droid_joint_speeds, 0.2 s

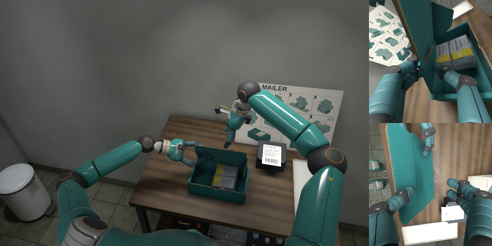R joints 110 42 -63 74 98 -89 57, 578 -27 1056, 10 24 -97, 100 -1 9, 59, tips 0 -39 145, 12 38 147, -12 38 146. L joints 60 58 -41 96 111 -39 5, 568 69 941, 29 -86 -41, -83 -1 -56, 7, tips 0 12 145, 12 -13 146, -12 -11 146. Torso joints 443. Base. Camera -189 -107 1791, 72 23 -65, 26 -96 -6

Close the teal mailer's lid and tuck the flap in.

[0.10, -0.32, -0.09, -0.16, -0.03, 0.08, 0.16, 0.53, 0.000, 0.000, 0.000, 0.000, 0.000, 0.000, 0.000, 0.000, 0.000, -0.01, -0.01, 0.00, -0.01, 0.00, 0.00, -0.01, 1.00, 0.000, 0.000, 0.000, 0.000, 0.000, 0.000, 0.000, 0.000, 0.000, 0.002, 0.000, 0.000, 0.00]
